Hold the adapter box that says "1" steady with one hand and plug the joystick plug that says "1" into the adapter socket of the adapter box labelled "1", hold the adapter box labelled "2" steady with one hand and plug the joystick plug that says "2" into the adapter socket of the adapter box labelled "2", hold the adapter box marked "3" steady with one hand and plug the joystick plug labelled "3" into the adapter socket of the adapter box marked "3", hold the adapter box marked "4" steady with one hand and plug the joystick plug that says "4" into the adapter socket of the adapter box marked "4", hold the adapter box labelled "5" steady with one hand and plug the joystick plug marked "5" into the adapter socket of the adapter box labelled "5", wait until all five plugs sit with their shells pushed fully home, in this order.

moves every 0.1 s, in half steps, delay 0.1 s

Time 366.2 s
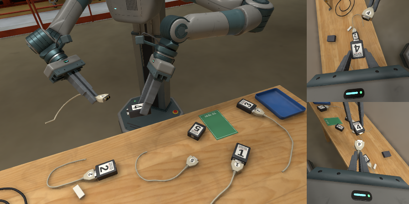C541 R441606380561567458464476410007e367590483 L481608369456583466482529594049e583560434

R518500505482476531500 L522484533486538501500
R526500502486478527500 L516486531486536501500
R534500500489484521500 L508486532486534501500
R544498499493490514500 L498490526490526501500
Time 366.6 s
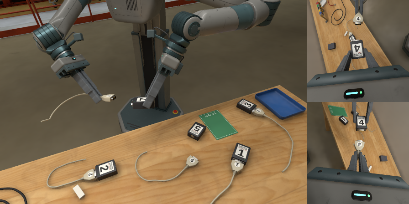C541 R444606381555573459482462409007e368586480 L485606374449581470502536593049e590557439

R548498497 L489492521492518500500
R540496498 L483494515
R530496498498498500500 L481494511498506500500
Le494496492
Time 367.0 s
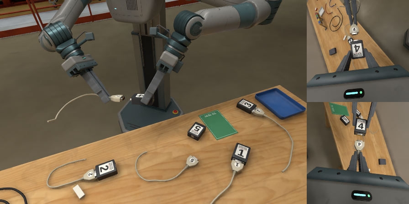C541 R452607380552574459486459410007e373583476 L483605377446579472512540591049e592556441

Re514504497 L492496504
R502498504
hold
hold
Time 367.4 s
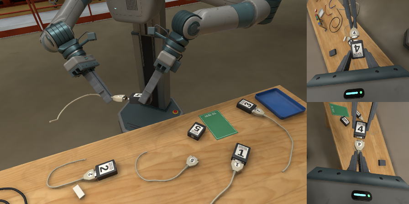C541 R453607380553574459487459410007e375584476 L482605377446579472513540591049e591555440

hold
R502498504
R506498506
R510498507
R512498505500498502500
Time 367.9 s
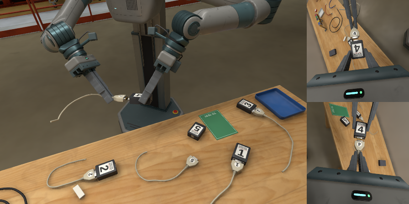C541 R454607380553574459487459410007e375584476 L482605377446579472513540591049e591555440

R510498505
R510496503 L496496504498500502500
R508496502500500498500 L494496504
R510496501 L490496505
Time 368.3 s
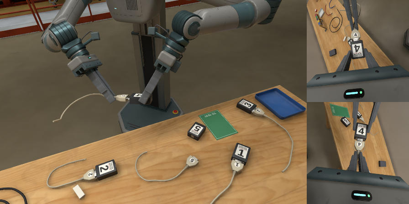C541 R456607380552575459488459410007e376584475 L482605377445579472512541591049e591555440

R512496501 L488496505500502504500
R514496501 L486496505
R518496503 L484496507
R520496503500498496500 L482496507
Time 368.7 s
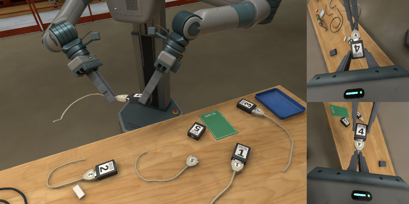C541 R456607380552575459487459410007e377584475 L482605377445579472512541591049e591555440

R522496503 L479496509500502506500
R524496503
R526496502
L479494509
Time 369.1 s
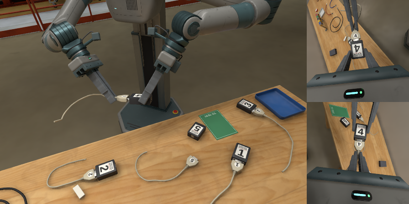C541 R456607379552575459487460409007e377583475 L482605377446579471511541591049e591556440

R526496504
hold
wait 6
R524496505498498496500
R526496504498500494500 L475494510500506508500
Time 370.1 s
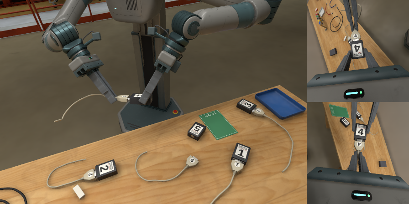C541 R457607379552575459487460409007e378583475 L482605377446579471511541591049e591556440

R526496504498502494500
L477496509
hold
hold
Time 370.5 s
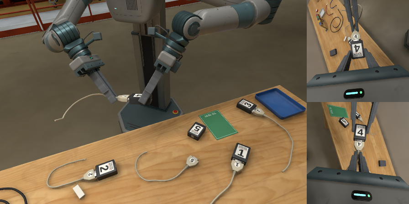C541 R457607379552574458485459410007e377584475 L482605377445579471512541591049e591556440

hold
R520498505500498496500 L479496509500504506500
R518498505500500496500 L483496509
R512498505500500498500 L488496509500502502500
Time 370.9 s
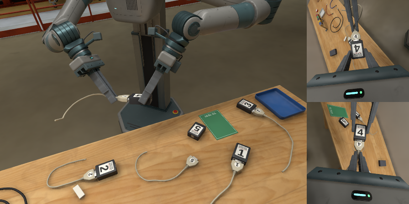C541 R457607379552574458485459410007e377584475 L482605377445579472512541591049e591556440

R506498506 L492496506
R502498506500500500500 L496496506498500500500
R500498506500500500529 L498496504
R498498504 L500496504
